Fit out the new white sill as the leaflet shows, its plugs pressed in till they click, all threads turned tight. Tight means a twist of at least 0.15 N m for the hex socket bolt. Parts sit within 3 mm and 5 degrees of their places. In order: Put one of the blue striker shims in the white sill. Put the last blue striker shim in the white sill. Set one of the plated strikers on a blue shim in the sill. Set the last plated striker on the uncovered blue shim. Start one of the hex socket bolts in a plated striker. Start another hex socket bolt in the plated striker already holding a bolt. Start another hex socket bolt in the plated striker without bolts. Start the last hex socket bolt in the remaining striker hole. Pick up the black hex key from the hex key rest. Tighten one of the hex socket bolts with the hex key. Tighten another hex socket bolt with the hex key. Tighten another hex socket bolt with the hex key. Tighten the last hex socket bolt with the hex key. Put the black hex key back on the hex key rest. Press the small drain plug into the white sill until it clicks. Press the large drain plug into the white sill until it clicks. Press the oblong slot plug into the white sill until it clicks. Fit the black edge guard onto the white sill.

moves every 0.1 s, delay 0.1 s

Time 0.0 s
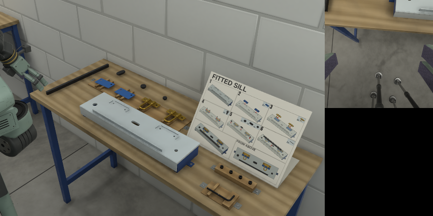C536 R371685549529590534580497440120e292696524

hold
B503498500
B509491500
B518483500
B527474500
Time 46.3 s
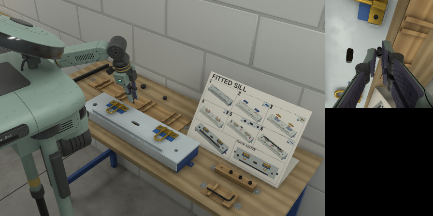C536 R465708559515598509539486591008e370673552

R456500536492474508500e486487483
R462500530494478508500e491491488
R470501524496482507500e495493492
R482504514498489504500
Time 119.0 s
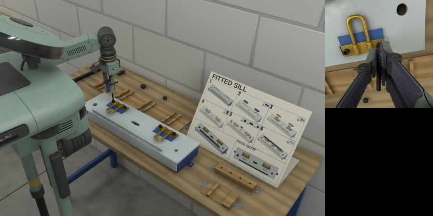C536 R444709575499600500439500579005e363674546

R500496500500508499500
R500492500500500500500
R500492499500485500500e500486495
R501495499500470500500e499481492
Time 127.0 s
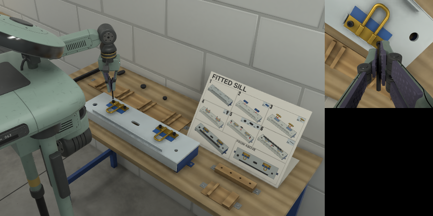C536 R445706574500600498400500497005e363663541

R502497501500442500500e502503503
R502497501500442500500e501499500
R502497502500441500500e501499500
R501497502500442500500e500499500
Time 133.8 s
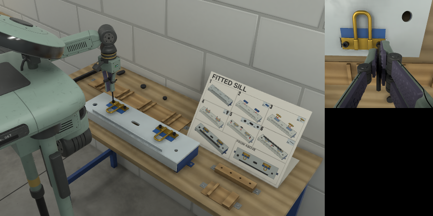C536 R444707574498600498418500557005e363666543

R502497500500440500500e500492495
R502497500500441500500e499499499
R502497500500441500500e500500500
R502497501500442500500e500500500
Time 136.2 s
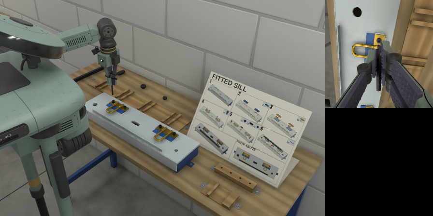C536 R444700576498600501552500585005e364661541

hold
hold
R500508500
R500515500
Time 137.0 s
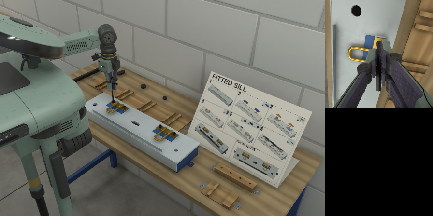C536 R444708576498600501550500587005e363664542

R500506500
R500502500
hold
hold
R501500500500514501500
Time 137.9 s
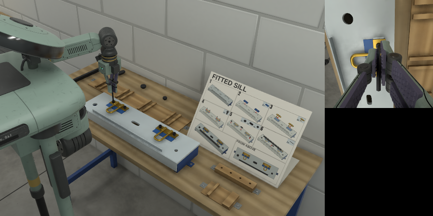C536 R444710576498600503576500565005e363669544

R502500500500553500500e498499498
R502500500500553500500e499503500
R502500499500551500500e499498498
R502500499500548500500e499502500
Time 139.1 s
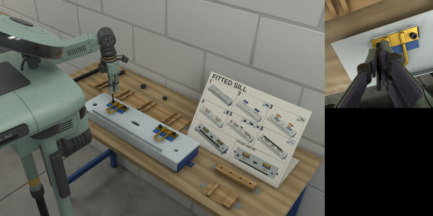C536 R446710576503600502552500415005e362672545

R500500499500523500500
R500500499500518500500e501503502
R500500500500493500500e499497498
hold
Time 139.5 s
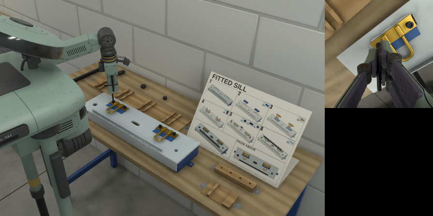C536 R446710576503600501519501402005e362672545

hold
hold
hold
R500500500500510500500
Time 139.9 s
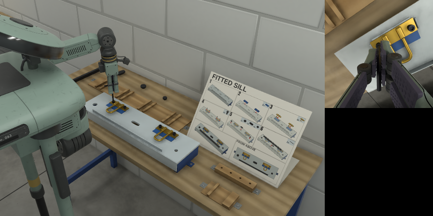C536 R446710576503600501531501405005e362671544

R500500499500520500500e500500500
R500500499500522500500e499494497
R500500499500517500500
R499500500499510500500
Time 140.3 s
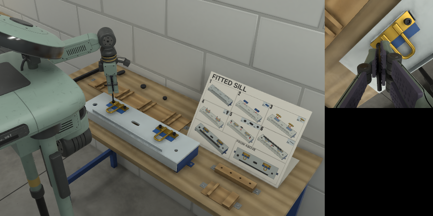C536 R446710575503600501508501400005e362671544

hold
hold
R499500500500494499500
R500500500500487500500
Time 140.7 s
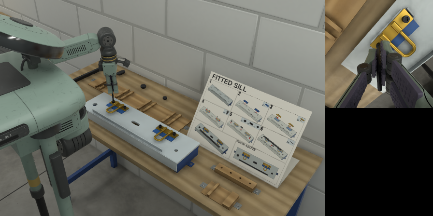C536 R446710576503600500504500400005e362671544

R500500500500489500500
hold
hold
R500491499
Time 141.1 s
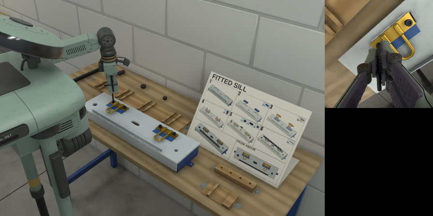C536 R446710576503600501515501401005e362670543

R502482498500498500500
R509481492499492500500
R516487486499485501500
R527492478499477501500e516481504
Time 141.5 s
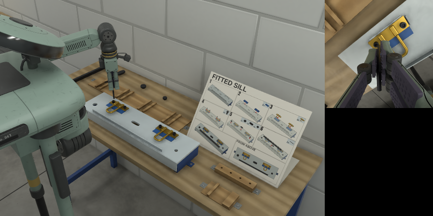C536 R448704573503600501523500403005e363666543

R534495471500470500500e522493514
R538496467500466500500e527497519
R538497468499465500500e530496519
R539496467499464500500e535493519
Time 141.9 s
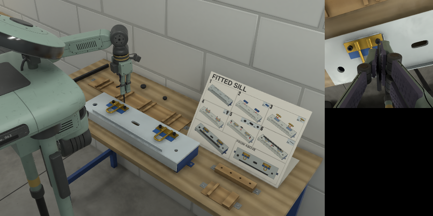C536 R460702563502600502556500417005e372661547

R539496467499464500500e537491516
R538496468500465500500e539490514
R538497468500465500500e541492513
R538497467500465500500e545497515
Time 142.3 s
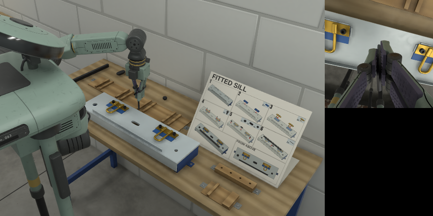C536 R478700548500600502592501461005e387657554

R538497467499465500500e549502516
R538496468500465499500e549499511
R539496467500464499500e552498507
R539496467500464500500e553498503
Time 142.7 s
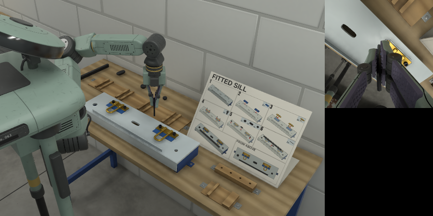C536 R494699534499600502600501510005e407656560

R538496468500465500500e550493497
R531497473501471500500e541494495
R524498478501477499500e532497495
R515503488500486499500e518500498
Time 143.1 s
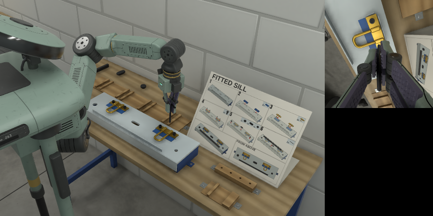C536 R507697522498600502587501549005e428654559

R507506495500493499500
R502505498
hold
hold
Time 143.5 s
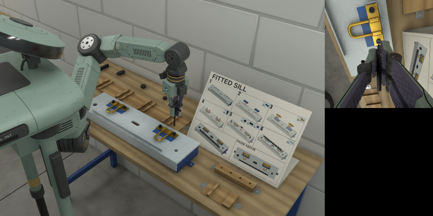C536 R511699519498600503580500560005e433654558

hold
R500508500
R500515499500501500500
R500519499
R500518499500501500500
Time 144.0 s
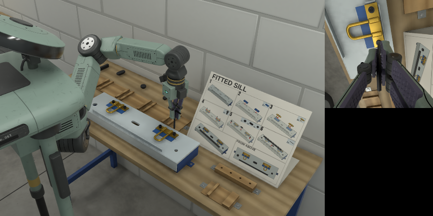C536 R511702519498600503580500560005e433655559

R500516500
R500512500
R500506500
hold
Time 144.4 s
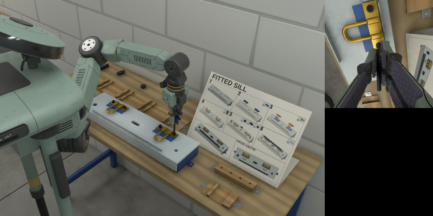C536 R511709518498600503581500559005e433657560

hold
R501500501500516500500
R501500501499533500500e506519508
R502500501499547500500
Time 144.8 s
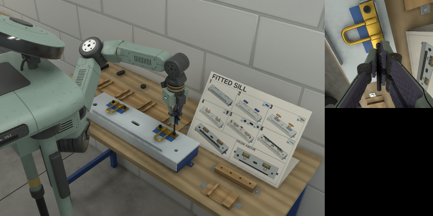C536 R511709519499600503588500547005e433658560

R502500500500554500500
R502500500500559500500
R502500500500559500500e504515505
R502500499499560500500e503513504
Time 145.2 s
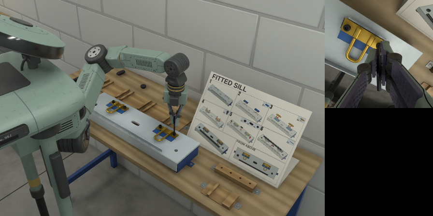C536 R512709519500600503598500483005e437668564

R502500499500560499500e499503501
R501500498500561499500e499503501
R501500498500560500500e498499500
R501500498500559500500e499499500
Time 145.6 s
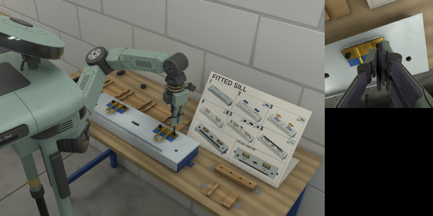C536 R513709518503600501542500409005e437670565

R500500498500560500500e500500500
R500500498500560500500e501503501
R499500498500560500500e501504501
R499500498500559500500e499499500
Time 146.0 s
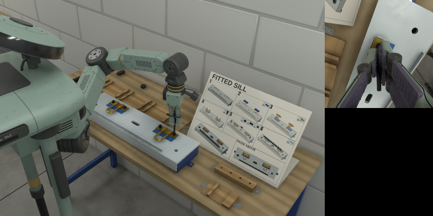C536 R513709517502600499459500409005e437671565

R498500498500559500500e501501500
R498500499500559500500e500499500
R498500499500560500500e501500500
R498500500500560500500e500499500
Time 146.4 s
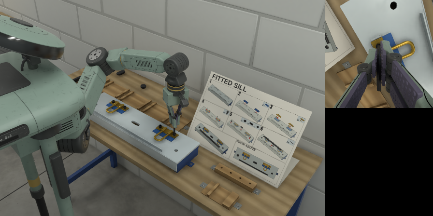C536 R512709517501600497405500470005e438671565

R498500500500560500500e500499500
R498500501500559500500e500499500
R498500501500560500500e500494498
R498500502500559500500e499496499
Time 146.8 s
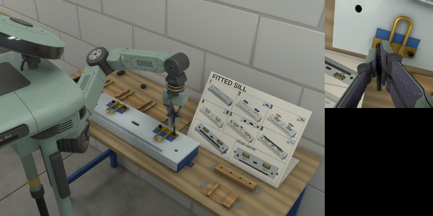C536 R511709517498600497415500553005e438671565

R499500502500559500500e500499500
R499500502500559500500e500497499
R499500502501559500500e501500500
R500500502501552499500
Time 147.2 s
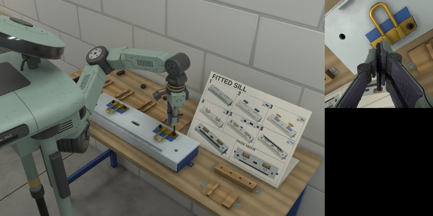C536 R511709517497600499484500599005e438669564

R500500502500544500500
R501500501500530500500
R500500501500518500500
R500496500500509500500
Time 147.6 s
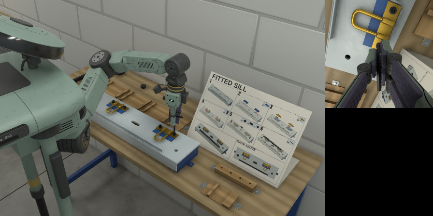C536 R511709518497600501538500592005e440674565

R500492500500501500500
R500492499500485500500e496487497
R500495499500469500500e492481496
R500498499500455500500
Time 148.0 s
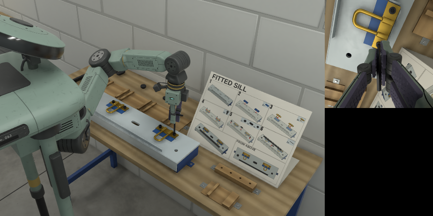C536 R511707518497600501529500596005e440673565

R500498498500447500500
R500497498500442500500e490482495
R500496498500442500500
R501497499500441500500e491485495
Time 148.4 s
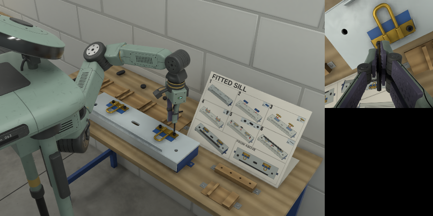C536 R511706517497600499465500594005e436664563

R502497498500441500500e494490497
R502497499500442500500e497500501
R502497499500442500500e500504502
R502497500500442500500e499501501
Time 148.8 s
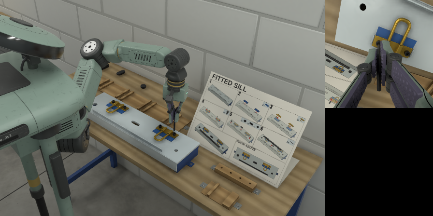C536 R511705517499600497404500527005e434660561

R503497500500440500500e499500500
R502497501500440500500e500502501
R502498501500441500500e498498499
R502497502500442500500e499497499
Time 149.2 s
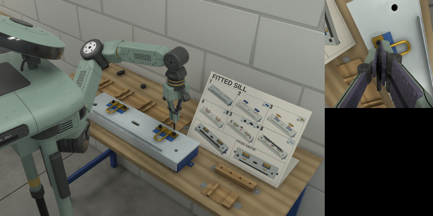C536 R512703517501600497411500454005e434661561

R501497502500441500500e500500500
R501497502500441500500e500499500
R500497502500441500500e500498499
R500497502500441500500e502501500
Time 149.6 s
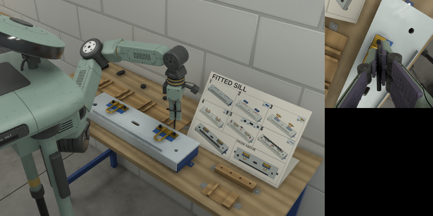C536 R513702518503600500485500401005e434660561

R499497502500441500500e500496498
R499497502500440501500e501496498
R499497502500442501500e502498499
R499497501500441500500e500496498
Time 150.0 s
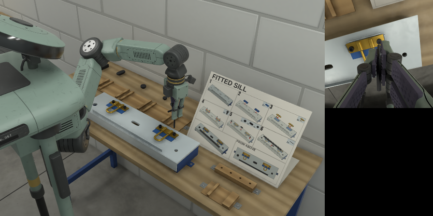C536 R513701518502600502564500423005e434659561

R498497501500443500500e499495497
R498497500500447500500e502501500
R498498500500455500500
R499499500500469500500e498493497
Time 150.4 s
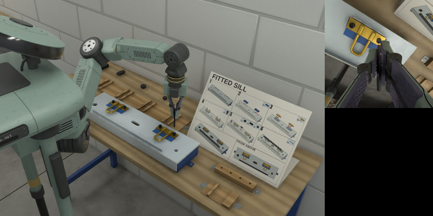C536 R512700519501600503600500491005e434658560

R499499500500483500500
R500499500500492500500
hold
hold
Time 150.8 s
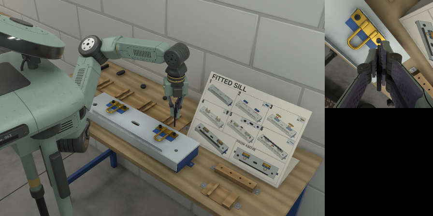C536 R512699519500600503599500514005e434655559

R499508500
R499516500
R500519501
R501518501500501500500
